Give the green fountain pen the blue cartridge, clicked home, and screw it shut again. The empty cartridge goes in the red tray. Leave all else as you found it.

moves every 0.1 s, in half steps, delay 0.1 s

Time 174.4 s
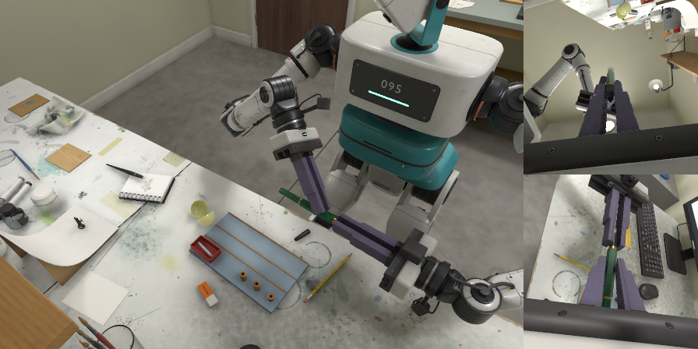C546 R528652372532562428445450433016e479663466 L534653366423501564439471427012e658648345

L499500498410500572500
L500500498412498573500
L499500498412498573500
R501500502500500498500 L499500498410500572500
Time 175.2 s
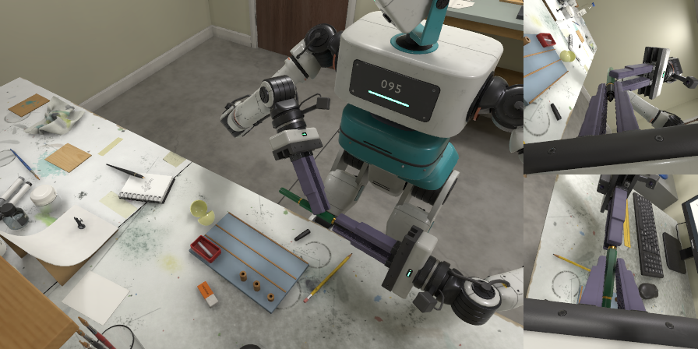C546 R528652372532561427444450434016e479664467 L534653366423501564524408531012e656660350

L498498500410500572500e490528514
L500500500412500573500
L500498500410500572500
L498498500410500572500
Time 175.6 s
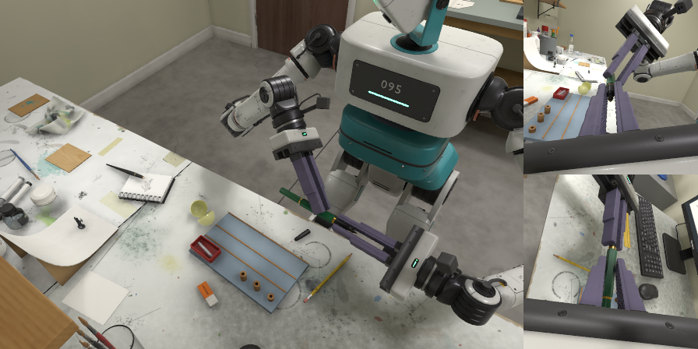C546 R528652372532561427444450434016e479664467 L534653366423501564561472574012e653667354

L498498500410500572500
R500502500 L498498500412500573500
L500498500410500572500
L500498500410500572500
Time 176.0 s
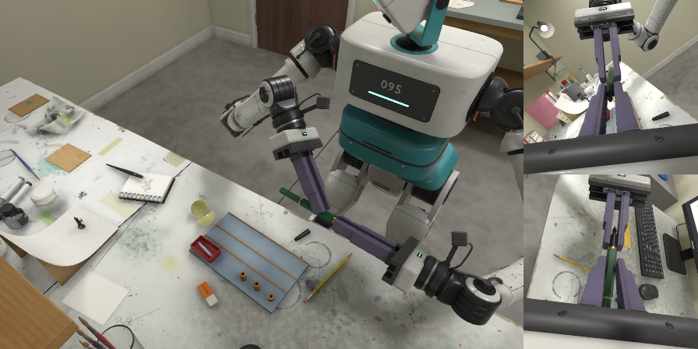C546 R528652372532561428444450433016e479664467 L534653366423501563552558563012e649674359

L500498500412502571500
L500500500420502567500
L500500502430502557510
L500500500459500533509
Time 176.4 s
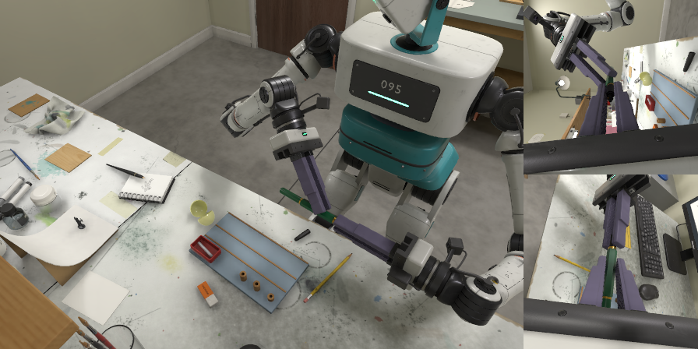C546 R528652372532561428444450433016e479664467 L534653366423501563507600507012e643680363

L500500500487500511500
hold
hold
hold
